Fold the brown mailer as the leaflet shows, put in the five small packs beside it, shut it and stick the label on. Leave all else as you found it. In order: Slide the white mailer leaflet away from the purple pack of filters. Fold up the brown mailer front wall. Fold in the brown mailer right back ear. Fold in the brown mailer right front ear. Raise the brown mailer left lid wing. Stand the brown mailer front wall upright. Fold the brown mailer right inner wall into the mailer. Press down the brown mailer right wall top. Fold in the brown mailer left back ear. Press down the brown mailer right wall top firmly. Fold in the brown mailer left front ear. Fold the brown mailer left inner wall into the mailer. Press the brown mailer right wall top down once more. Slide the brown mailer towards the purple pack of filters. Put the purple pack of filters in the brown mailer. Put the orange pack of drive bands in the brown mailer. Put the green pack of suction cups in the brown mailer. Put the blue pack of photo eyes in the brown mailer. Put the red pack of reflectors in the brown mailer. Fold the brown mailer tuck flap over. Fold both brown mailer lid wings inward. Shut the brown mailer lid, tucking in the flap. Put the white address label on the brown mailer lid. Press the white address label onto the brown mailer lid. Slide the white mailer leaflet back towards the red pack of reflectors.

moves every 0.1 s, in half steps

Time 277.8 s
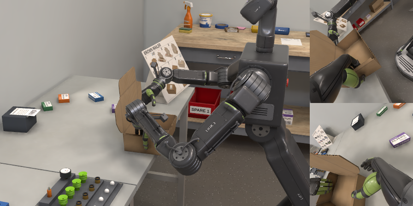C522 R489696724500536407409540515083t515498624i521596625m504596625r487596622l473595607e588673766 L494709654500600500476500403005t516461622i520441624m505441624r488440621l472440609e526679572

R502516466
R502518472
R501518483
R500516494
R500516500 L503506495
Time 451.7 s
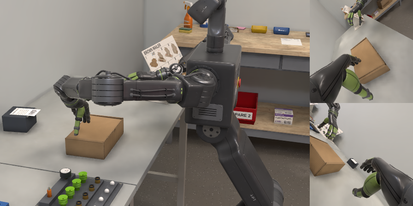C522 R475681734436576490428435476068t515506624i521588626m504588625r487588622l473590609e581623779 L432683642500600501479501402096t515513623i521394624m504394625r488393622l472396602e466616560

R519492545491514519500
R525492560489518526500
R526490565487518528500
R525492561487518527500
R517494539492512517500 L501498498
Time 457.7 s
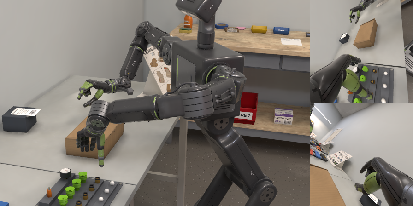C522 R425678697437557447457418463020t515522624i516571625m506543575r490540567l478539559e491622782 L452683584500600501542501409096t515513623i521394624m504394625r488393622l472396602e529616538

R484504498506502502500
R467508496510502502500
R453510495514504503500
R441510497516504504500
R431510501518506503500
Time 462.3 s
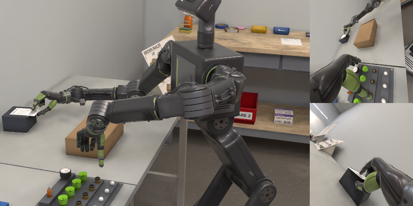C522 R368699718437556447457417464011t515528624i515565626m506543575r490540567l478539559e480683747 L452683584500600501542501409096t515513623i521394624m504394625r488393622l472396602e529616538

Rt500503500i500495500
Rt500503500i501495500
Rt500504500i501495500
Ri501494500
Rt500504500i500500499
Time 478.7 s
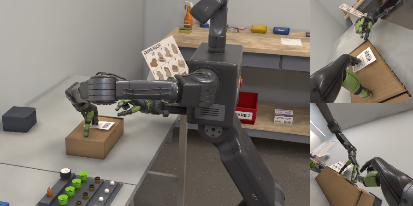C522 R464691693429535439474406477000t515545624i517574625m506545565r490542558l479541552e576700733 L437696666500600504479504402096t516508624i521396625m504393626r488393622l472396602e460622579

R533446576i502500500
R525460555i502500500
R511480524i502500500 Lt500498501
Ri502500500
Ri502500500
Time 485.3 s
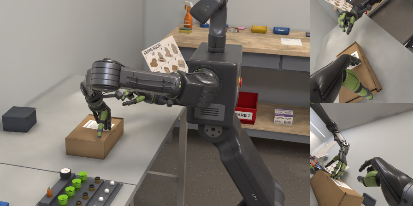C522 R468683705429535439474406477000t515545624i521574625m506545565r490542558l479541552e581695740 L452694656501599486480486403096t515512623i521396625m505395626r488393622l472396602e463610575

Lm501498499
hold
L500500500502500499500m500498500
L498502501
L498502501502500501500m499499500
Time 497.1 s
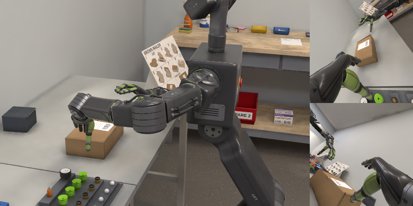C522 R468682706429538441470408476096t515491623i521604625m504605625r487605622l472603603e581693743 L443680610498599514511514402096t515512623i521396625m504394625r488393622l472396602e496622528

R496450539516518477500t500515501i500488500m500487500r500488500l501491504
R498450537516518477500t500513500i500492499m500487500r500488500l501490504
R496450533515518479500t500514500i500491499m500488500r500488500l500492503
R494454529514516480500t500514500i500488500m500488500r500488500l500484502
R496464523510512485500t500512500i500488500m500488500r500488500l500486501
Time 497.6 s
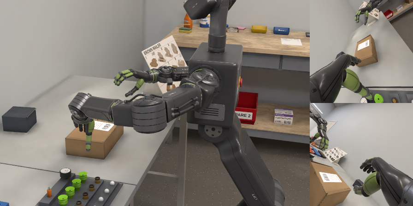C522 R466671716431559458449419470058t515513624i521587625m504585625r487586622l472589609e581661772 L443680610498599514511514402096t515512623i521396625m504394625r488393622l472396602e496622528

R500474516506508489500t500509500i500488500m500488500r500488500l500490500
R501482508506506492500t500503500i500488500m500489500r500489500l500492499
R499484507505504494500t500501500i500495500m500495500r500495500l500496500
R500484510505506494500t500502500i500495500m500497500r500496500l500496500
R500484510505506494500t500504499
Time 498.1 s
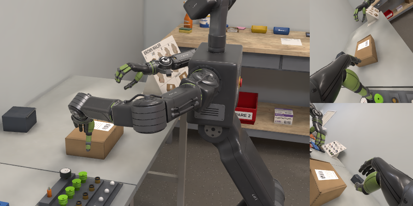C522 R466666720435568468439427469033t515523624i521571625m504570625r487571622l472573609e577639780 L443680610498599514511514402096t515512623i521396625m504394625r488393622l472396602e496622528

R500482513505506494500t500502500
R500482513505506494500t501507499i500496500m500498500
R500482513505506494500t500499500i500499500m499500500
R500482513505506494500t500499500i500501500m500499500
R501484511505506491500i500502500m500501500
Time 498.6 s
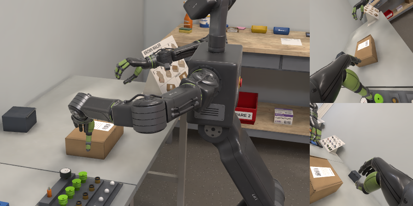C522 R465662724437574475433432470027t515526624i521568625m504569625r487569622l472571609e576631780 L443680610498599514511514402096t515512623i521396625m504394625r488393622l472396602e496622528

R501482511505506491500
R500482510506506492500
R499476517509510489500
R497464526511514483500
R494456532514516477500m500499500
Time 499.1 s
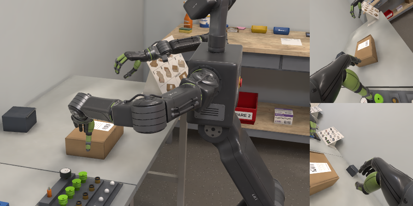C522 R464656729444582486423443471029t515525624i521569625m504569625r487569622l472571609e576629781 L443680610498599514511514402096t515512623i521396625m504394625r488393622l472396602e496622528

R493454533515518476500
R493454533515518476500
R493452536515518476500e453486503 Le502500501
R493452536518518476500
R493452536518518476500
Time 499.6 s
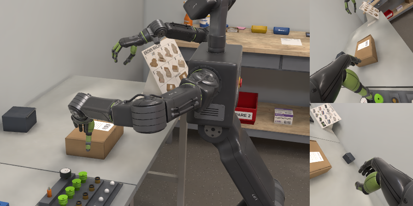C522 R462644740464593507408466478028t515525624i521569625m504568625r487569622l472571609e565627781 L443680610498599514511514402096t515512623i521396625m504394625r488393622l472396602e496622528

R495456535515518476500
R493454536516520477500
R500466544518520476500
R512488557518518476500
R523504566516518477500
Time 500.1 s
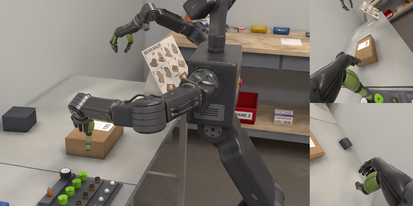C522 R462636752488596525401490491028t515525624i521569625m504568625r487569622l472571609e552622780 L443680610498599514511514402096t515512623i521396625m504394625r488393622l472396602e496622528

R525508570516518477500
R525510570516518477500
R523512569516518477500e494490498
R522510570516518477500e498488499
R523510569515518476500e494488498
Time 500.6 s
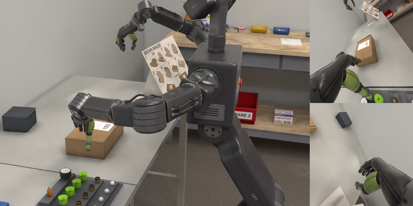C522 R469639772514591539401512508028t515525624i521569625m504568625r487569622l472571609e551620780 L443680610498599514511514402096t515512623i521396625m504394625r488393622l472396602e496622528

R525510570515518476500e491494498
R525510570516518477500
R523512569516516477500
R523512569516516477500
R525510570516518477500
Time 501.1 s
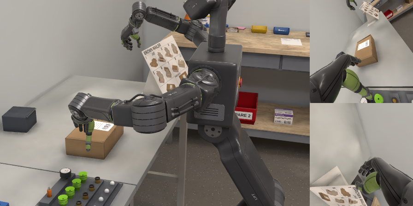C522 R476642790537580546408529525028t515525624i521569625m504568625r487569622l472571609e549619779 L443680610498599514511514402096t515512623i521396625m504394625r488393622l472396602e496622528

R525510570516518477500
R518508554513512482500
R511504525506506492500
hold
hold
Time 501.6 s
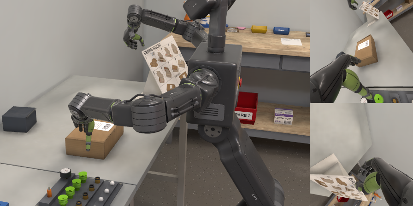C522 R480644803554569549416538539028t515525624i521569625m504568625r487569622l472571609e547620779 L443680610498599514511514402096t515512623i521396625m504394625r488393622l472396602e497622528

hold
hold
R518520515
R536542532
R543550536
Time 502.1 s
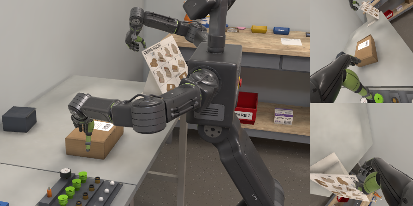C522 R484648806554569549416538539028t515525624i521569625m504568625r487569622l472571609e551622780 L443680610498599514511514402096t515512623i521396625m504394625r488393622l472396602e497622528

R540546533
R534538528
R528530523
R517516511
hold
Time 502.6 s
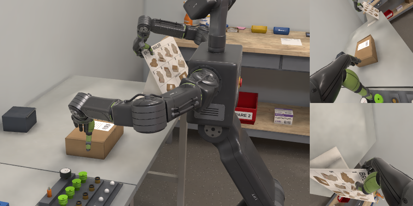C522 R492658814554569549416538538028t515525624i521569625m504568625r487569622l472571609e560625781 L443680610498599514511514402096t515512623i521396625m504394625r488393622l472396602e496622528

R501498498
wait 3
R504496498
hold
R504496498
hold
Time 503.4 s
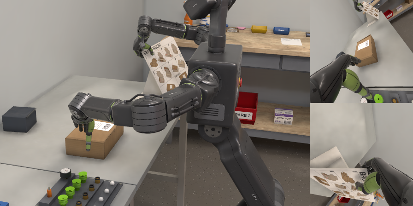C522 R492658814553569549416538538028t515525624i521569625m504568625r487569622l472571609e561625781 L443680610498599514511514402096t515512623i521396625m504394625r488393622l472396602e496622528

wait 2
Rt500504500i500495500m500495500r500495500l500495500
hold
Ri500495500m500495500r500494500l500495500
Rt500503500i500495500m500495500r500494500l500494500
Rt500503500i500495500m500495500r500494500l500494500
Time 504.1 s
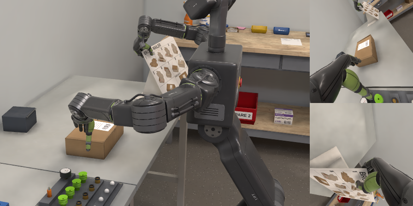C522 R492658814553569549416538538018t515529624i521563626m504562625r487562622l472565610e561625781 L443680610498599514511514402096t515512623i521396625m504394625r488393622l472396602e496622528

Ri500495500m500495500r500494500l500494500
Rt500503500i500494500m500495500r500494500l500494500
Rt500503500i500494500m500495500r500494500l500494500
Rt500504500i500494500m500495500r500500499l501494500
Rt500504501i500494500m500495500
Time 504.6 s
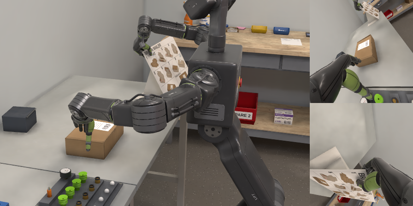C522 R492658814553569549416538538005t515534624i521554626m504554625r487554622l472555610e561625781 L443680610498599514511514402096t515512623i521396625m504394625r488393622l472396602e496622528

Rt500504501
Rt500504498i500497498m500499499r501500500l500495500
Rt501514494i499492496m500497497
Rt503524489i499488494m501494496r501498499
Rt503525489i498487494m501492496r500497499
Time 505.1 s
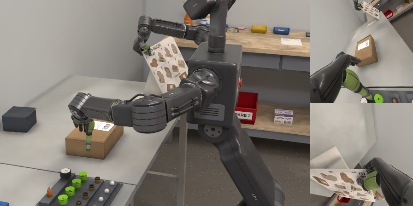C522 R492658814554569549416538538000t515538623i522550625m504552625r488556621l472549610e561625781 L443680610498599514511514402096t515512623i521396625m504394625r488393622l472396602e496622528

Ri498486494r500498499
Rm500491496
R501496496i501485494r500498499
R503496490i501485493
R504496480503498500500
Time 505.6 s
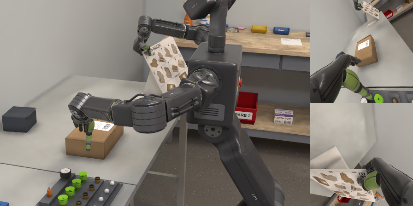C522 R492658813553569549416538538000t515538623i524549625m504552625r488555621l472549610e561625781 L443680610498599514511514402096t515512623i521396625m504394625r488393622l472396602e496622528

R503498471501496498500i496488494m501492496
R502498460500496500500
R502496450500496500500
R505496444500494500500
R504498441500494500500
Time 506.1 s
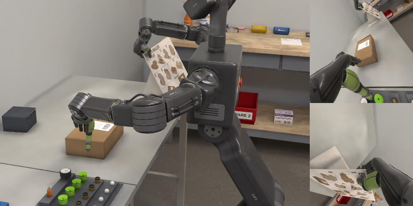C522 R492658804552568551415538535000t515538623i525549625m504552625r488555621l472549610e562626781 L443680610498599514511514402096t515512623i521396625m504394625r488393622l472396602e496622528

R504498441500496500500i494487494e498492499
R505496444500496500500
R502496450500496500500
R503498456500496500500
R504498467t504525489i493486493
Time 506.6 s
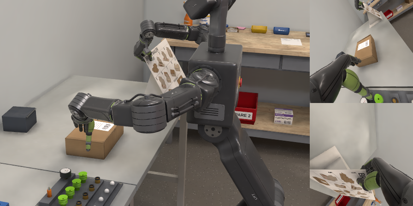C522 R493658788549568555413538531000t515538624i526548625m504552625r488555621l472549610e561624781 L443680610498599514511514402096t515512623i521396625m504394625r488393622l472396602e496622528

R502498478497498500500
R503496487
R502496494500500500500
hold
hold
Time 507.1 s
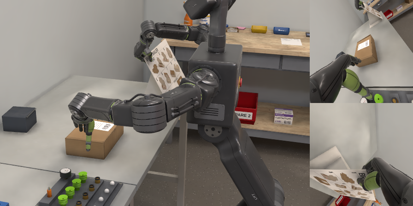C522 R493658785548569554412538529000t514538623i522549625m504552625r488555621l472549610e560624781 L443680610498599514511514402096t515512623i521396625m504394625r488393622l472396602e496622528

hold
R502498491
R501498480t506524490i498486493r501497499
R501496464
R501496454
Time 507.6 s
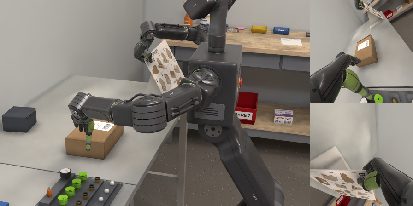C522 R493658780548569555412538529000t514538623i519549625m504552625r488555621l472549610e559624781 L443680610498599514511514402096t515512623i521396625m504394625r488393622l472396602e496622528

R500498450t507524489i500487494r500498499
R500498453500502500500
R501498462
R502498473
hold
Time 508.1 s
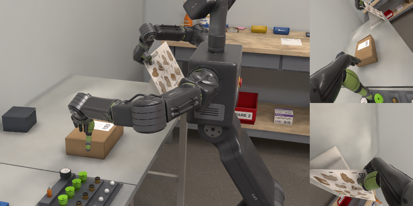C522 R493658770548569554413538530000t514538623i517549625m504552625r488555620l472549610e553624780 L443680610498599514511514402096t515512623i521396625m504394625r488393622l472396602e496622528

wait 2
Rt503513496i502493497m500496498r500499500
Rt499500500i499500500m500499500r500500501
Rt500498500i499502500m500502500r500502500l500502500
Rt500496500i498504500m500504500r500504500l500505500
Rt501490500i499513500m500509500r500510500l500511500
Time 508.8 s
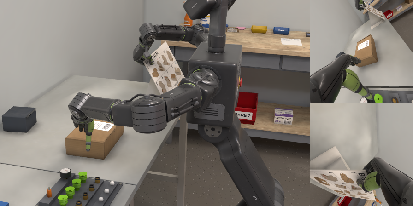C522 R493658770549569554413538530003t514535624i517552625m504554625r488557621l473551610e552624780 L443680610498599514511514402096t515512623i521396625m504394625r488393622l472396602e496622528

Rt501488500i500512499m500513500r500510500l499521501
Rt501494500i502512500m500511500r500508500l500516500
Ri504507501l500509499
Rr500502501
hold
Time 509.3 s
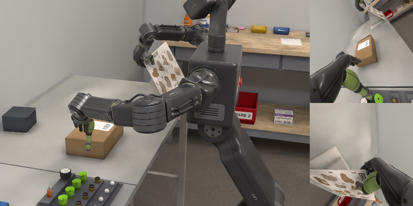C522 R493658770549569554413538530026t515526624i520567625m504568625r488568622l472569609e552624780 L443680610498599514511514402096t515512623i521396625m504394625r488393622l472396602e496622528

Ri501500500
Ri501500500
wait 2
R490480484t500488501i500513500m500512500r500511500l501511500
R476462470t500476501i500525500m500524500r500524500l500524499e456472490
R464446459t500469500i500533499m500532500r500529501l498527496e447440482
R459438453t500475499i500524499m500526500r500524500l501518495e444424474
